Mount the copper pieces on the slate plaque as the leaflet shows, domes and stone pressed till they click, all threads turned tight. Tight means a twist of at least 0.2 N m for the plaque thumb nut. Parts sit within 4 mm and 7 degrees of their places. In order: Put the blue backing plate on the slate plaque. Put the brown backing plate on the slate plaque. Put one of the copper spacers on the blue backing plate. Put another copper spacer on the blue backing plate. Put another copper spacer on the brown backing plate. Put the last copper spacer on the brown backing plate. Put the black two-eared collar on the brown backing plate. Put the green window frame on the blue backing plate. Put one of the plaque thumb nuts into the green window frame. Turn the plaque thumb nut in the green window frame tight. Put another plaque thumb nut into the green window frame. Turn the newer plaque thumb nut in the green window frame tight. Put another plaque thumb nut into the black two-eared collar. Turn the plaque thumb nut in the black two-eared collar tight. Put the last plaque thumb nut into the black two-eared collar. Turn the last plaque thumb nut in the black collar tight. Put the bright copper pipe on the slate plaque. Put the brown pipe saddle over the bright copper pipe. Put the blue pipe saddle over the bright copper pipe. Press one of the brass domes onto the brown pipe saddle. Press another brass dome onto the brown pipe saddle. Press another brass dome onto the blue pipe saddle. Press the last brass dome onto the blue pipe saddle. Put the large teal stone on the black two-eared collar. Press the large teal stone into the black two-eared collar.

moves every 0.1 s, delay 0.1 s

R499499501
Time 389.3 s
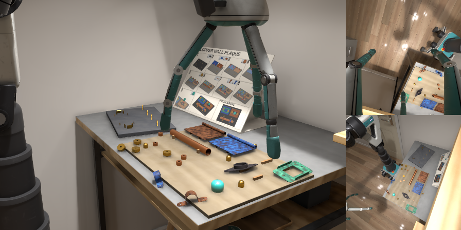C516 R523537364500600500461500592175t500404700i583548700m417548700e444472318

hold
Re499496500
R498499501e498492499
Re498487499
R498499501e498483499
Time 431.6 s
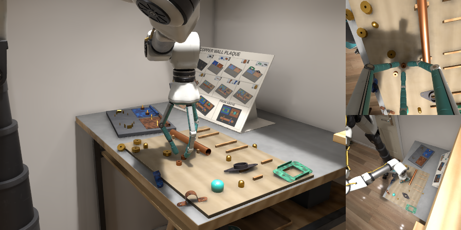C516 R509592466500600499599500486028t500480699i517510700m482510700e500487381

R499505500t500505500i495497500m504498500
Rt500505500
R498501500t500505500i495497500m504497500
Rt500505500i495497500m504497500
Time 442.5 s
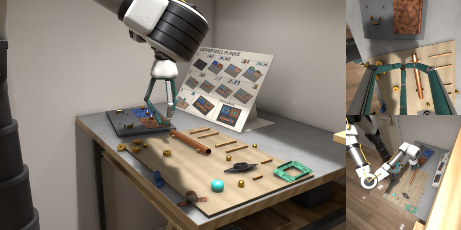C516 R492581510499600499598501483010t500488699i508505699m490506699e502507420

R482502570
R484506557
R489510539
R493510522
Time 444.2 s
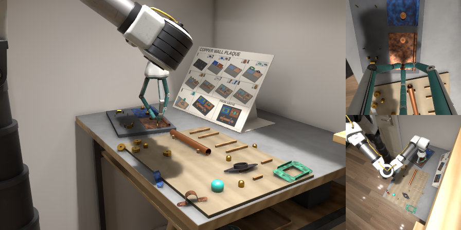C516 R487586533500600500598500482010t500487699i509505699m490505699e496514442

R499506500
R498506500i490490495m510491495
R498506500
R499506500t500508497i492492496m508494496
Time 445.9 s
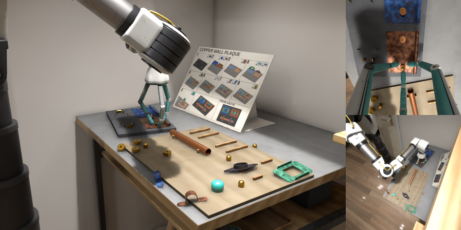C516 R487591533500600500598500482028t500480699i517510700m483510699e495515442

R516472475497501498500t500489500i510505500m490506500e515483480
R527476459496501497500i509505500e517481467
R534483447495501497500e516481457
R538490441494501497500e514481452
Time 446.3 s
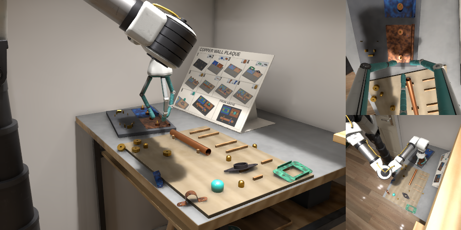C516 R493582524502600498598497481049t500469699i527515700m474515699e501509433

R540495439494501497500e512480451
R541498439494500497500
R541499438494500496500
R541499438494501496500
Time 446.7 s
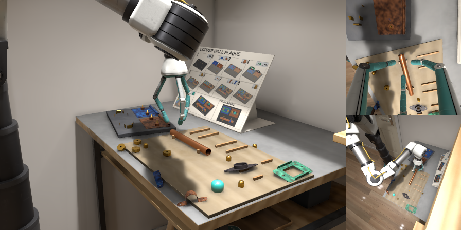C516 R508581503506599491598493480050t500469699i527516700m473516699e504503416

R540498438494501496500
R541498438494501496500
R540499438494501496500e500473459
R541499438494501496500
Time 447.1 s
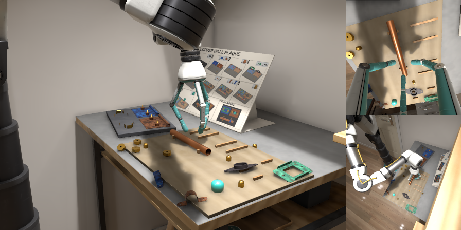C516 R521581485510598485597488480050t500469699i527516700m473516699e505497405

R541500438494501497500
R539501440494500497500
R536503445495500497500
R528506456
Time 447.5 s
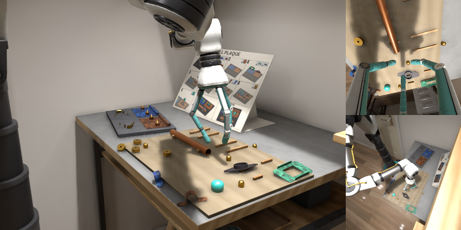C516 R537581461514597478596482481050t500469699i527516700m473516699e504487390

R519509470
R510509483
R504506492
hold
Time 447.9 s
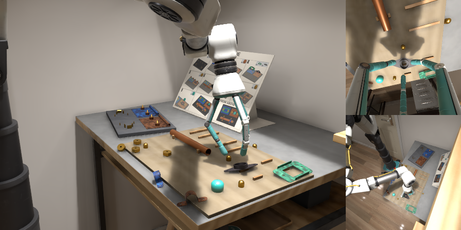C516 R544584451515596476596481481050t500469699i527516700m473516699e503485386

R499499499
hold
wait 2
R500504500499501499500
R501510499
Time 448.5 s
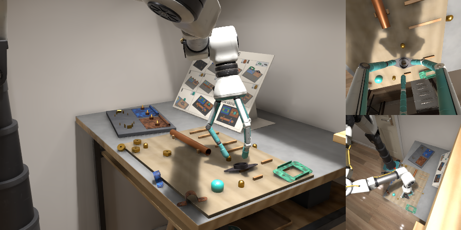C516 R544585450515596476596480481050t500469699i527516700m473516699e503485386

R502515498
R502515498
R501512498
R500508498t500502500i497499500m502499500
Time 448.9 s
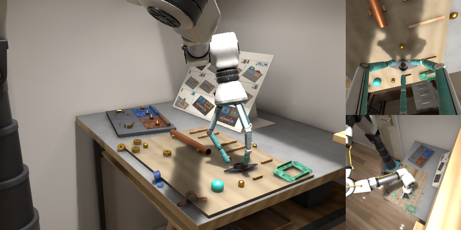C516 R545589450515596475596480480050t500469699i527516700m473516699e502487388

R499505498t500508500i492496500m507496500
Rt500511500i489494500m510494500
R499501499t500511500i490494500m510494500
Rt500502499i497498499m503498499
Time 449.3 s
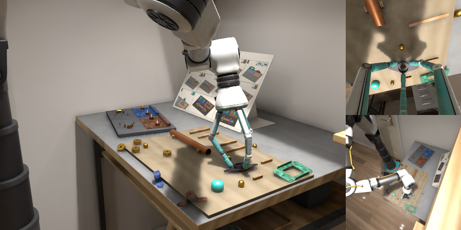C516 R546592449516596475596479480034t500477699i520512700m479512700e502488388

Rt500506497i492495496m509495496
Rt500511496i485491494m516491494
Rt500512496i484491494m517490494
Rt500512497
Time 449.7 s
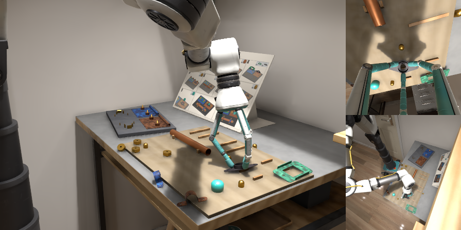C516 R546592449516596475596479480032t500478698i518510698m480512699e502488388

Rt500510498i488494497m513492496
Rt500507499i491495498m510493497
R498493500t500508498i490494497m511492496
R498484501499499500500t500509497i488493496m513491495
R493474509500495502500t500508498i490494497m511493497
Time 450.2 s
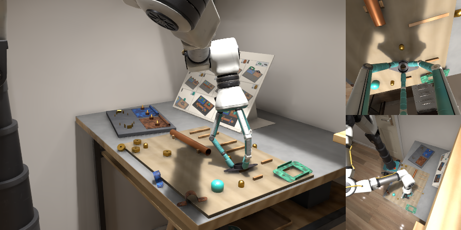C516 R546591449515596475596479480032t500477699i518511699m480511699e502488388

R483469524500488504500i491495497
R473472540500481507500m510493497e507498513
R465480553500474509500
R460488559501471510500
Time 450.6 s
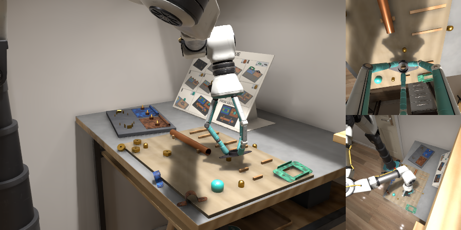C516 R540583458514596478599485495032t500477699i518511699m480511699e504487391

R458494562501469510500
R457496562502468509500
R458497563502468509500
R458498563502468508500
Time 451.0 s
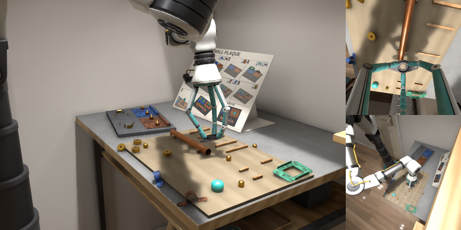C516 R528581476511598482596494526032t500478699i518511699m479511699e506492400

R457498563503468508500e503514543
R457499562503468508500e502512544
R458498562504467507500e500511545
R457499562504467506500e498511547
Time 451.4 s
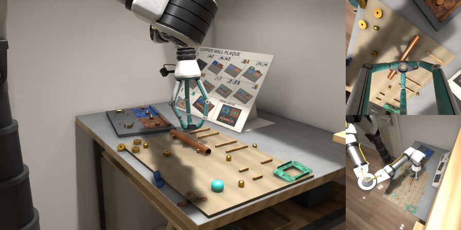C516 R511581501506599489577502564032t500478699i518511699m479511699e506499420

R457498562505467506500
R457498563505468505500
R458499562505468505500
R459501560505471504500
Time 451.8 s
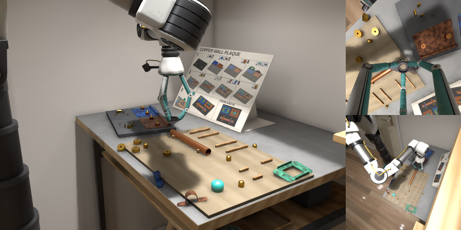C516 R499581519503600495551503586032t500478699i518511699m479511699e505502432

R463503555504475503500
R470506544503483502500
R479510530502490501500
R488510516
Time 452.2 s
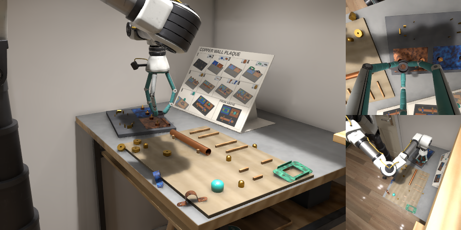C516 R485583540499600499521501598032t500478699i518511699m479511699e500505451

R494506506
hold
hold
hold
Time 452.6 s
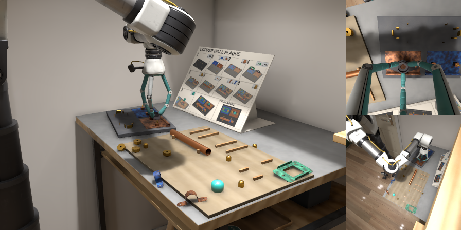C516 R483585543499600500519500598032t500478699i518511699m479511699e499506453

R499499500
hold
R498499500500500499500
hold
R498501500
R498503500
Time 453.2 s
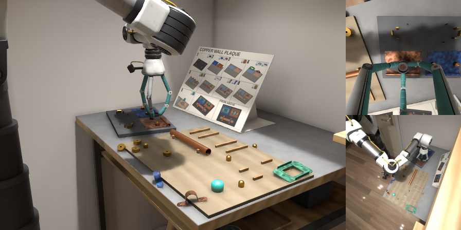C516 R483585543499600500519500598032t500478699i518511699m479511699e499506453

R499505500
R499506500t500505499i493496498m508495497
R499506500t500502499i498499499m503498499
R498505500t500499500i501500500m499500500
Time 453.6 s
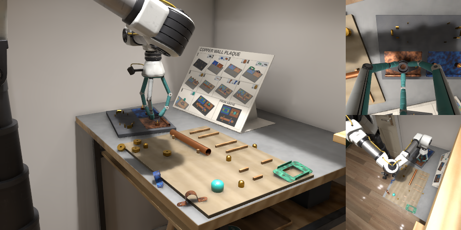C516 R483588543499600500519500598033t500477699i518511699m479512699e498507453

Rt500499500i501501500m499501500
Rt500498500i501501500m498501500
Rt500498500i502501500m498501500
R499498500t500497500i503502500m497501500
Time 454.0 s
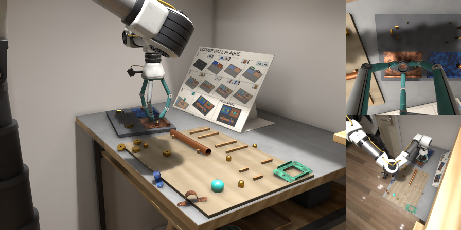C516 R483589543499600500519500598037t500475699i520512699m477513699e498508453

Rt500497500i504502500m498501500
Ri504502500m499501500
Rt500498500m499501500
hold
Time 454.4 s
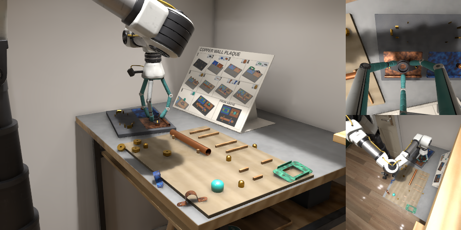C516 R483588543499600500519500598044t500472699i525515699m475514699e498508453

R500494498t500499501e505494498
R503485495500499500500
R513479485501497500500t500493500i506503500m494504500
R527479470501493500500t500488500i511506500m490506500
R540484456502490501500t500484500i515508500m486509500
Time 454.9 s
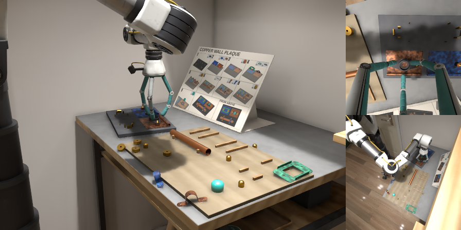C516 R484585541500600500517500598048t500469700i526515699m473515699e500505451

R548490447502488501500t500487500i512507500m488507500
R552495442502486502500
R554497442502485502500
R555498441503485501500
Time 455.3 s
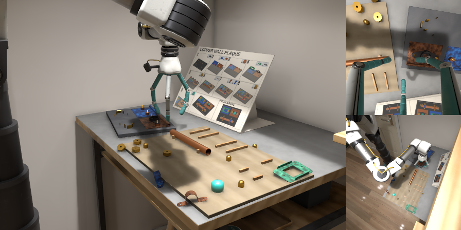C516 R502581523498600503502497600084t500452699i542524699m458524699e508497427

R554498441503485501500e505474442
R554498441503486501500e503472446
R554498441503486501500
R554498441503485500500
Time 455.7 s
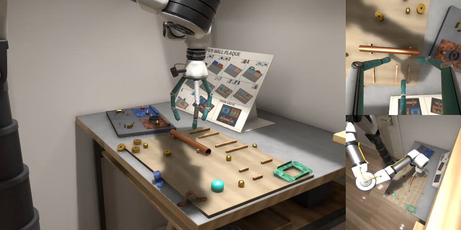C516 R521581503495600506485493599084t500451699i542524699m458524699e509488408

R555498441503485500500
R554498441503485500500
R555498441503485500500
R554498441504485500500
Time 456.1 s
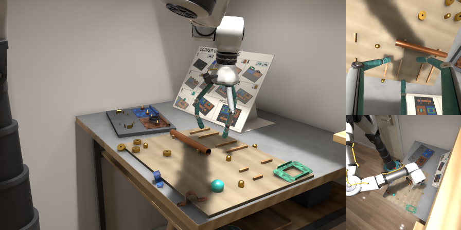C516 R538581486493599509470490595084t500451699i542524699m458524699e508483398

R554498441504485500500
R554498441504486500500
R555499441503486499500
R552500443503487499500e502497503
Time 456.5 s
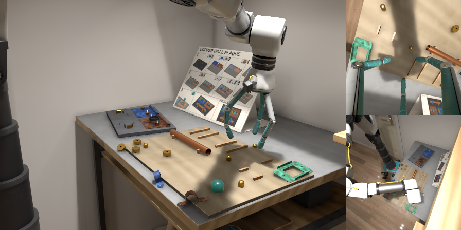C516 R559581464491599512452485587084t500451699i542524699m458524699e506479390

R549501447503488499500
R539504457502491499500
R526508470
R514508484
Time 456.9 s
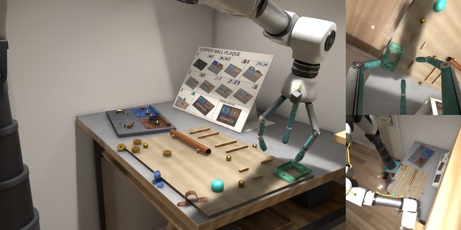C516 R575582448489598514442482580084t500451699i542524699m458524699e507478392

R505505492
hold
hold
R498498500
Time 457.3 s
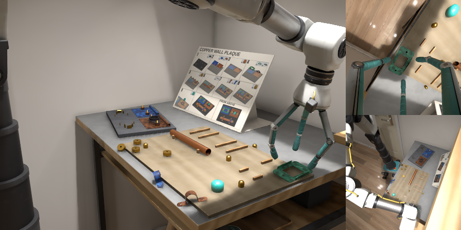C516 R579584444489598514441482579084t500451699i542524699m458524699e508480395

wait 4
R498497501
hold
hold
R498498500
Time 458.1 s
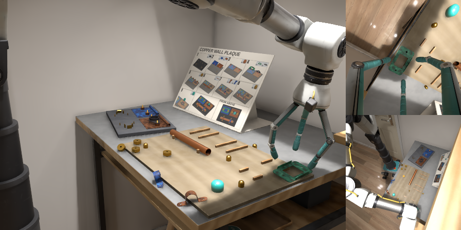C516 R579584444490598514441482579084t500451699i542524699m458524699e508480394

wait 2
R497504500
R496511501
R495515502
R495515502
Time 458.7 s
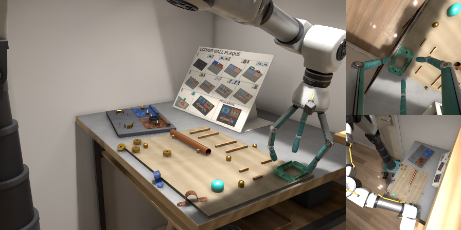C516 R578586445489598514441482579084t500451699i542524699m458524699e508481395

R496512501
R497508501t500503500i498499500m503499500
R498505501t500508500i493496500m507496500
R498502501t500512500i490494500m510494500
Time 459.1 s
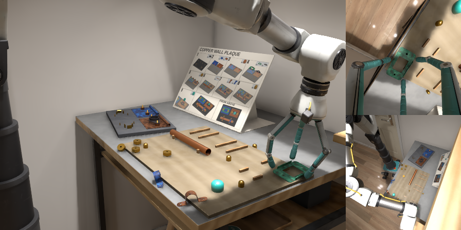C516 R578591445489598514441482579079t500455699i540523699m460523699e508483397

Rt500512500i490494500m510494500
Rt500501500i499500500m501500500
Rt500505499i493497499m507496499
Rt500509498i488493498m512493498
